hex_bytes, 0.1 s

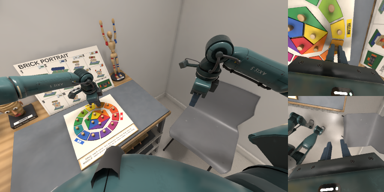R 205 328 302, 0 100 0, 51 1 86, 28. L -268 478 418, -3 99 15, -32 -15 94, 11. Base. Camera 533, 0 71 71, 100 0 0

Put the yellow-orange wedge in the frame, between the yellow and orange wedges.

800800800800800800BEC7F980D80C87C81F809FFE800800800
